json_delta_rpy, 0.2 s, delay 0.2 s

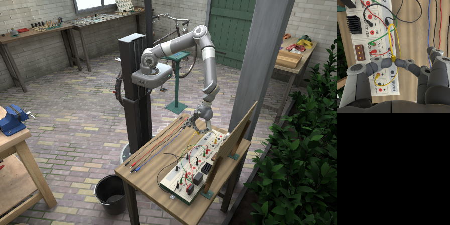R 578 -212 146, -3 -34 -94, -97 22 -5, 5, tips 0 -16 158, 30 94 176, 0 12 160, -30 94 176. Base. Camera 973 -1177 1039, -43 68 -59, 84 54 1

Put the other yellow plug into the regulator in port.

{"arm": {"position": {"x": 24.9, "y": -34.8, "z": -0.8}, "rotation": {"roll": -8.1, "pitch": 3.5, "yaw": 6.6}, "grip": 0.00}}
